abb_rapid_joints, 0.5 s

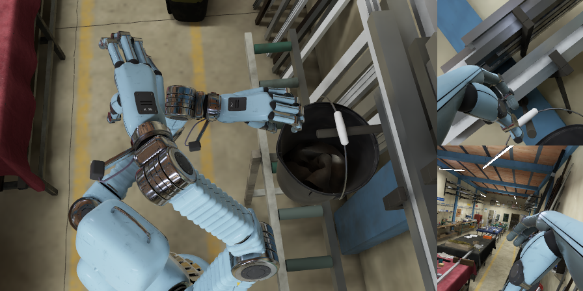R joints 139 42 -36 67 -79 74 -124, 256 157 2031, -9 64 -76, 68 60 42, 108, tips 16 23 126, 25 155 127, 7 155 127, -11 156 122, -28 156 103. L joints 86 20 -2 99 56 -86 16, 485 -97 1797, 32 -44 -84, -50 67 -54, 36, tips 16 -63 127, 25 -115 127, 7 -116 127, -11 -116 122, -27 -118 106. Torso joints 760. Camera 86 -255 2686, 28 25 -93, 64 -77 -2
T_ROB_R: MoveAbsJ [138.7,41.5,-35.7,67.0,-79.2,73.8,-123.8], vmax, fine, tool0;
T_ROB_R: g_MoveTo 108.0;
T_ROB_R: Set_thumb [16.1,22.8,126.3];
T_ROB_R: Set_index [24.9,155.3,127.3];
T_ROB_R: Set_middle [6.5,155.1,127.3];
T_ROB_R: Set_ring [-11.4,155.9,122.4];
T_ROB_R: Set_little [-28.0,155.9,103.0];
T_ROB_L: MoveAbsJ [86.0,19.9,-2.4,98.9,55.7,-85.9,15.8], vmax, fine, tool0;
T_ROB_L: g_MoveTo 36.0;
T_ROB_L: Set_thumb [15.9,-63.0,126.9];
T_ROB_L: Set_index [24.8,-115.5,127.3];
T_ROB_L: Set_middle [6.6,-115.6,127.3];
T_ROB_L: Set_ring [-11.5,-116.0,122.1];
T_ROB_L: Set_little [-27.3,-118.3,106.2];
Set_torso [760.1];

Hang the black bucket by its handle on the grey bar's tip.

Stop;
